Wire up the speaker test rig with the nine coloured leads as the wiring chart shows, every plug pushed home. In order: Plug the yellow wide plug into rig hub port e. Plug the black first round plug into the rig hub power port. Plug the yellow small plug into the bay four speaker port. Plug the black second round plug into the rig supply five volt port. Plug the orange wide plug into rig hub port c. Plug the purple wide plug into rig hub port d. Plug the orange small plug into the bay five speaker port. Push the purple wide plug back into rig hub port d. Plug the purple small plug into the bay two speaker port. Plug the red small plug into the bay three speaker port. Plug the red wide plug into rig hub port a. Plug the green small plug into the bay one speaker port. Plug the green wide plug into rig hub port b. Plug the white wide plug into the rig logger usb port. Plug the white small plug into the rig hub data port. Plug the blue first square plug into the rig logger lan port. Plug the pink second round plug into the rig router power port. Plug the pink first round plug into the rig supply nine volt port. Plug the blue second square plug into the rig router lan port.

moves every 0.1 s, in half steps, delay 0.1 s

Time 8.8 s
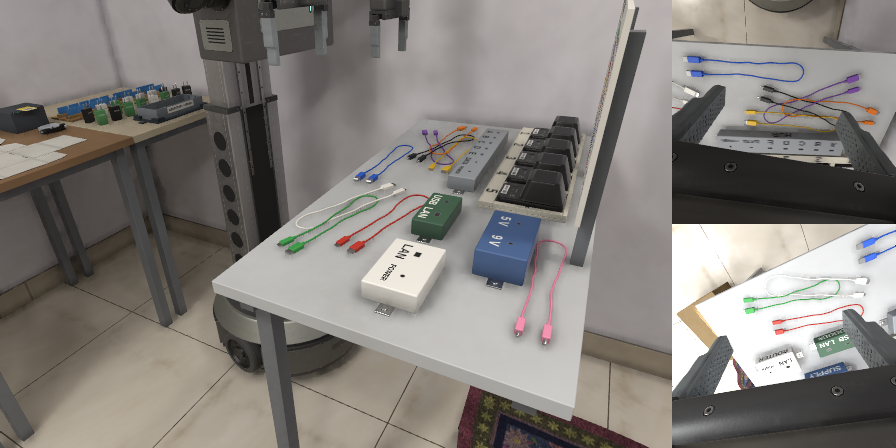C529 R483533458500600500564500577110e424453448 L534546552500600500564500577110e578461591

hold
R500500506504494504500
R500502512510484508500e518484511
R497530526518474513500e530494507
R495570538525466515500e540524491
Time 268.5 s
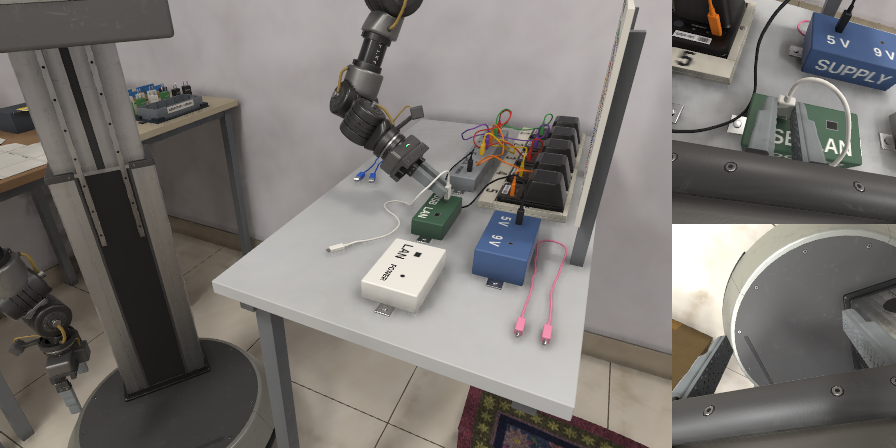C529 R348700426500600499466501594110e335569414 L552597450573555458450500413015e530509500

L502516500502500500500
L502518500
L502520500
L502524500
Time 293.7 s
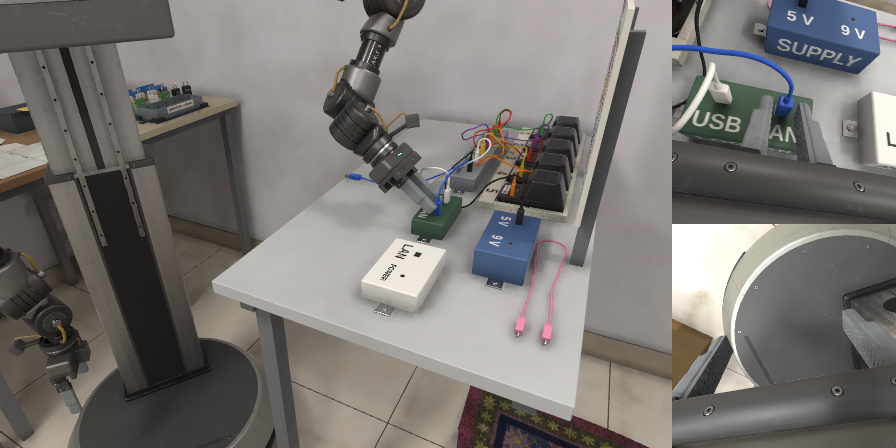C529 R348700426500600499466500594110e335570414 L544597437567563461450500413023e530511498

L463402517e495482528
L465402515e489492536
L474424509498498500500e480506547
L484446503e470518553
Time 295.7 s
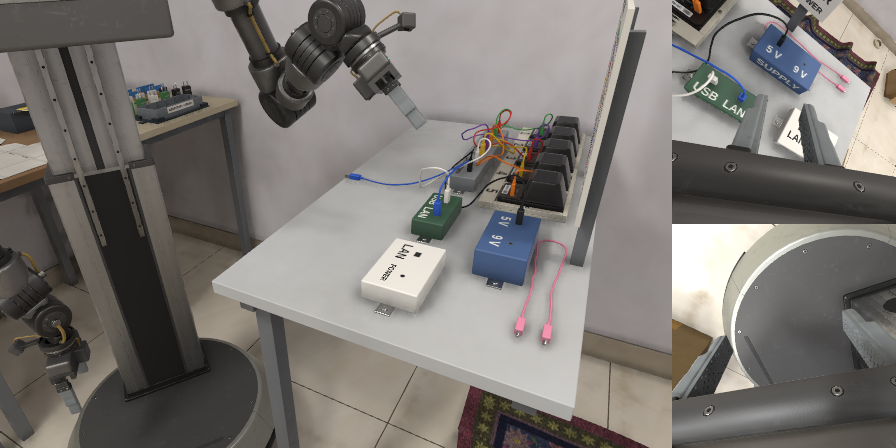C529 R348700426500600499466500594110e336569415 L536556428559576472490473404033e475561497

L523496423477456537500e553508374
L527502421477456537500e538504375
L527510417477456537500e530498381
L529516417479456537500
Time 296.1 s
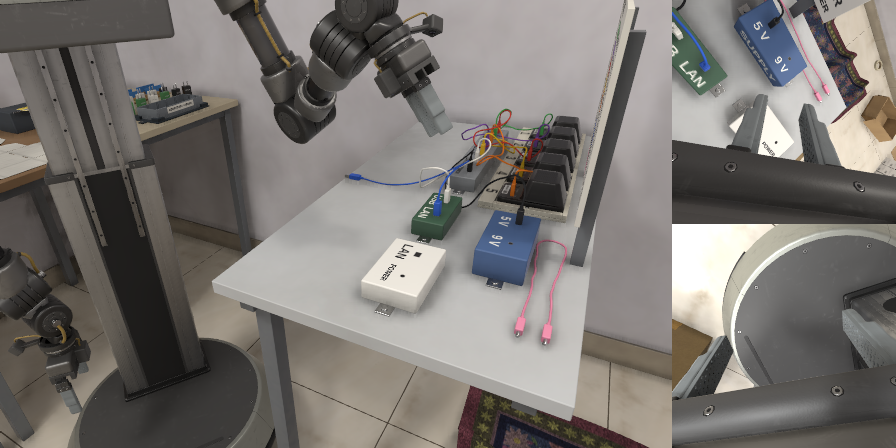C529 R348700426500600499466500594110e335569414 L541556413546585476527460413033e485562473

L531520419479456535500
L531524417477456535500
L529528417477456535500
L531532417477454537500
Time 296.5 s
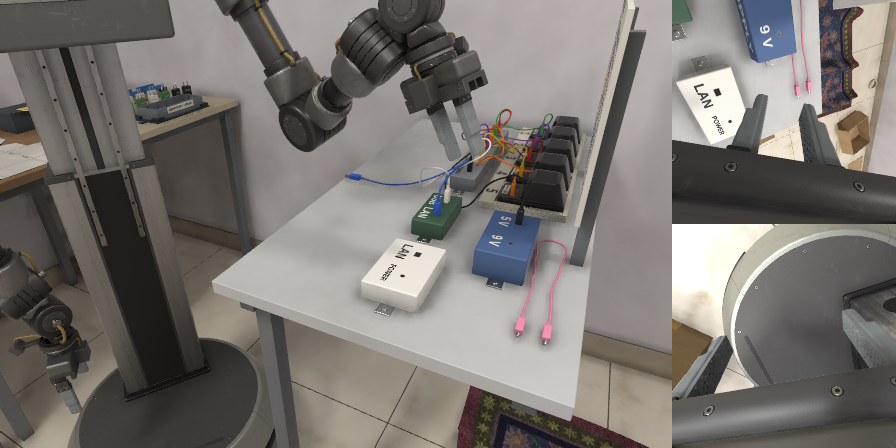C529 R348700426500600499466500594110e336569415 L547561397532591474561459432033e488559454

L531536419477454535500
L531540423477456535500
L531544427477456535500
L528550431477456535500
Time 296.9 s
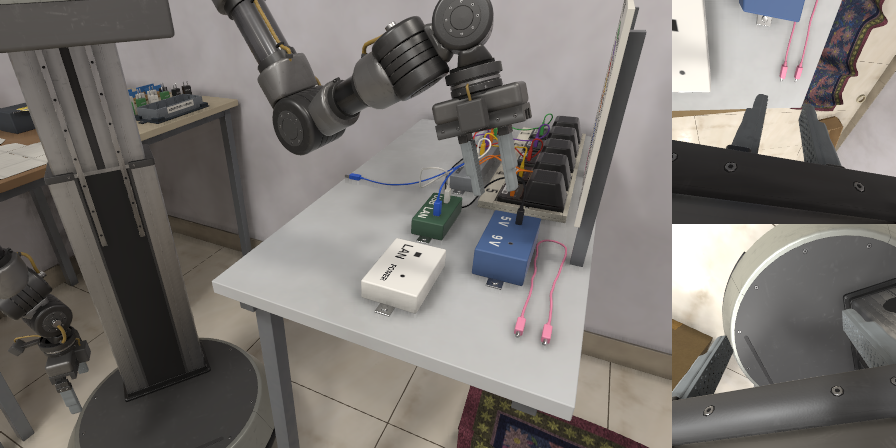C529 R348700426500600499466500594110e336569415 L553569381517593467587470461033e487553435

L526558433477454535500
L524568441479454535500
L524580449479454535500
L517592461481460529500
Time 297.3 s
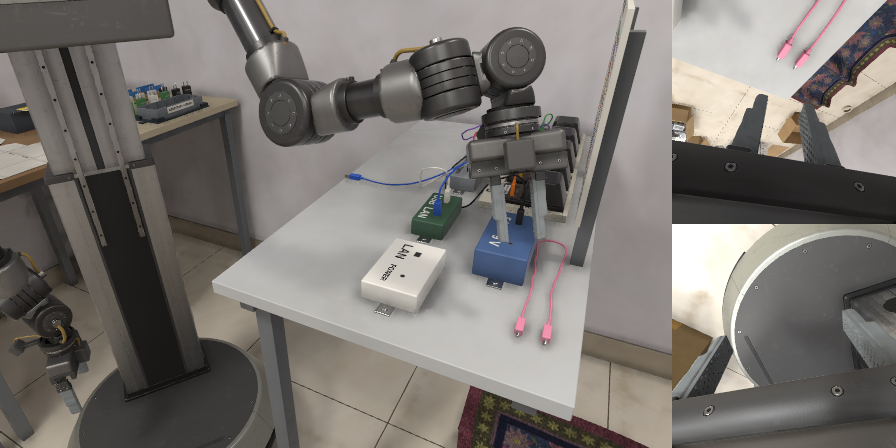C529 R348700426500600499466500594110e336569415 L558581369506590456599490493033e485544418

L511602474487472520500
L504596488494486510500
L502576498
L500554504
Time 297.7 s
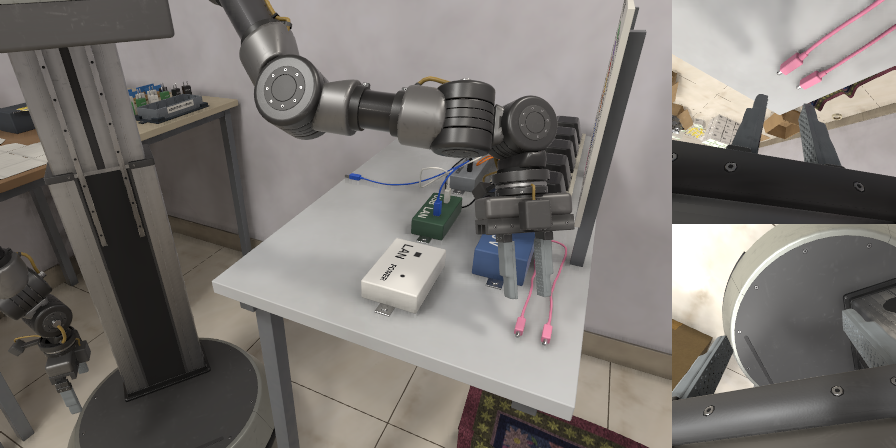C529 R348700426500600499466500594110e336569415 L559599365502587451600501505033e486539412

L502528504
hold
hold
hold
L500500502
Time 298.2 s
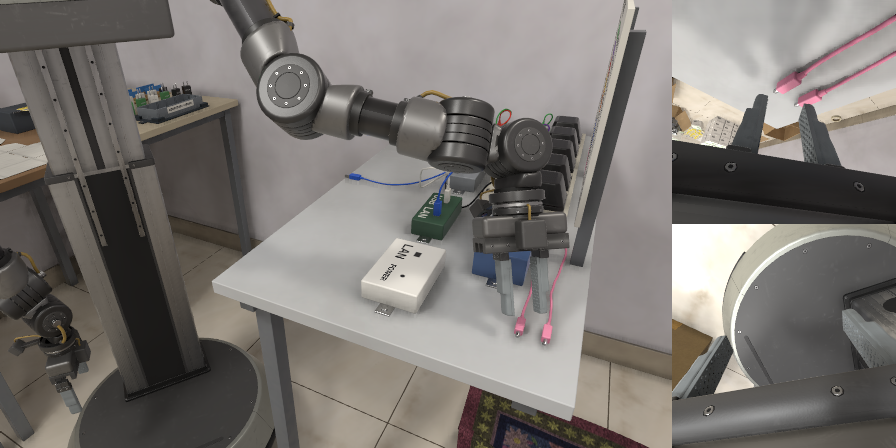C529 R348700426500600499466500594110e336569415 L559602365503587451600500506033e486539413

L500502502
L500514502
L500528504e508496500
L500534504
L500530504
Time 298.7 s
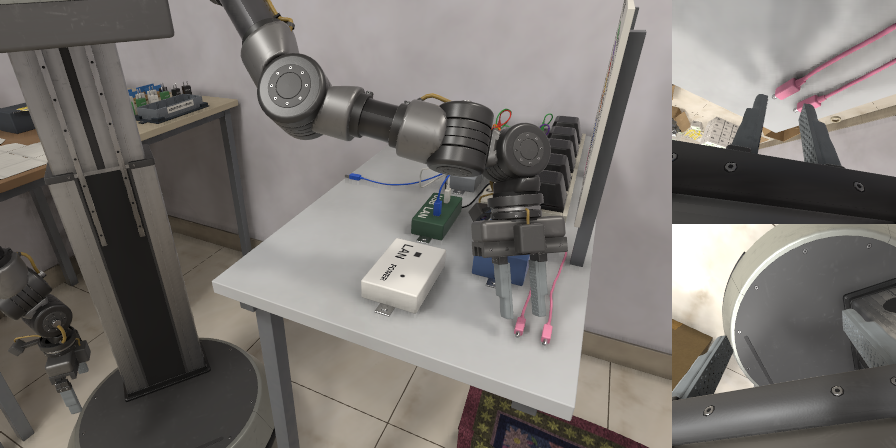C529 R348700426500600499466500594110e336569415 L559606366503587451600500506033e487539413

L500520502502500500500
hold
hold
L500500500500500500467
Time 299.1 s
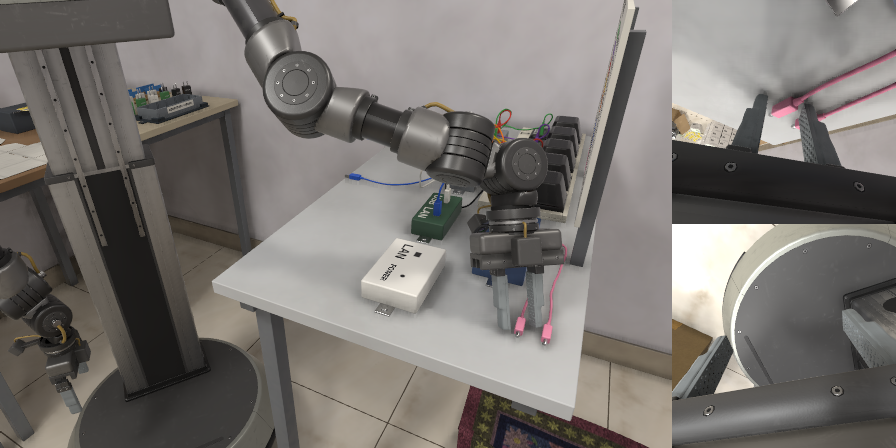C529 R348700426500600499466500594110e336569415 L559609366503588452600500506033e488539413

hold
hold
hold
hold
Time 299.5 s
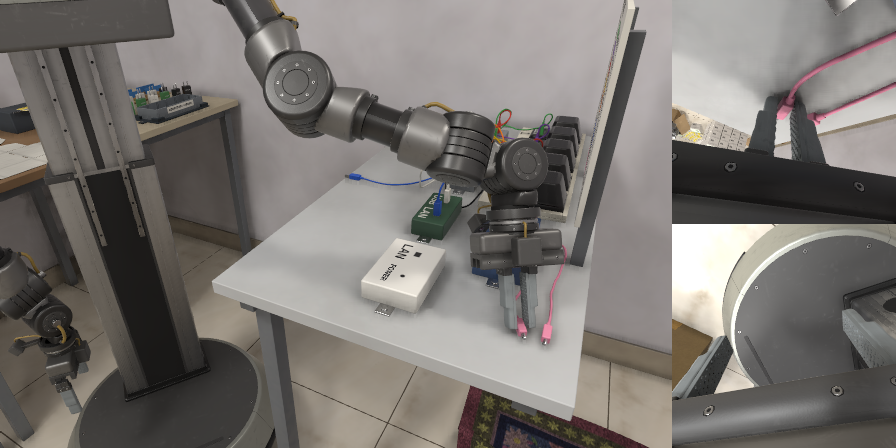C529 R348700426500600499466500594110e336569415 L559609366503588452600500505011e488539413

hold
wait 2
L500472502500506492500
L500442504501512480500
L494422508503520466500
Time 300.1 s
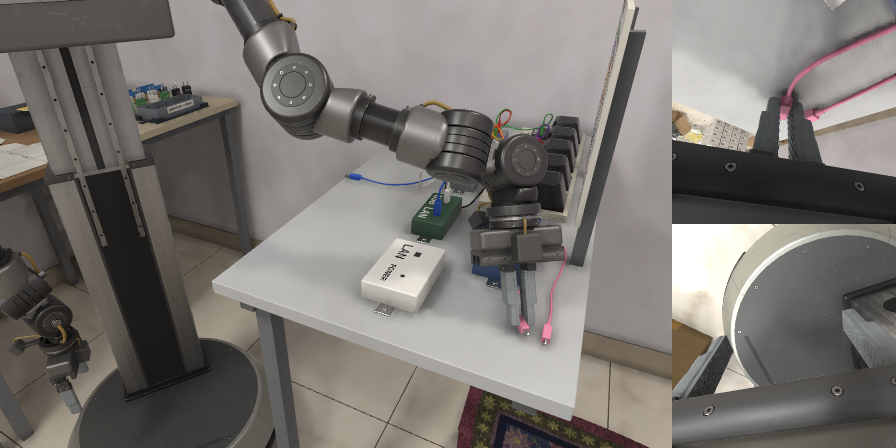C529 R348700426499600499466500594110e336569415 L560604366506587452600494502010e484541413

L484424511506524454500
L477434517510528448500
L475448519512528446500e425554539
L475460519514530446500e434550548
